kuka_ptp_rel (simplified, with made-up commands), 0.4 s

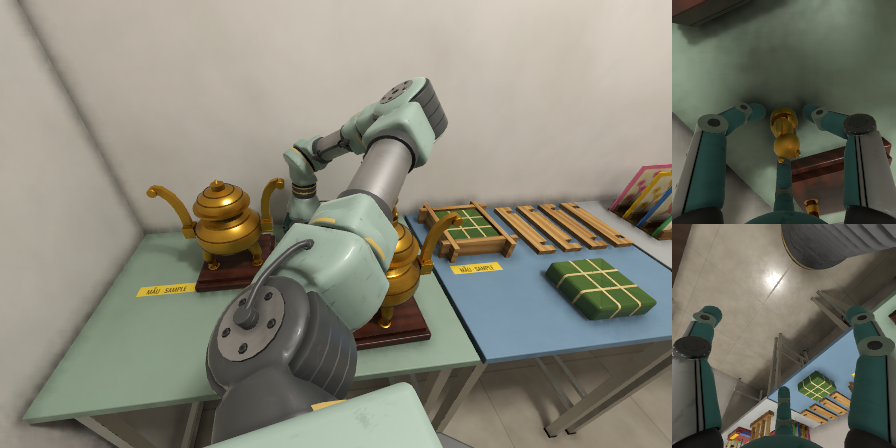R joints 117 17 -86 90 -108 126 122, 451 -33 288, 0 0 -100, 0 100 0, 142, tips 0 -82 147, 71 41 147, -71 41 147. L joints 115 40 104 98 -92 -69 -18, 132 668 20, -6 -4 -100, 3 -100 4, 50, tips 0 33 147, 28 -16 147, -28 -16 147. Torso joints 248. Base. Head 74 37. Camera 50 86 518, 22 77 -60, 96 -28 0

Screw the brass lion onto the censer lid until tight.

L: GRIP(26.1)
L: SET_thumb({thumb_x 0.0, thumb_y -12.8, thumb_z 0.0})
L: SET_index({index_x -11.2, index_y 6.0, index_z 0.1})
L: SET_middle({middle_x 10.6, middle_y 6.0, middle_z 0.1})
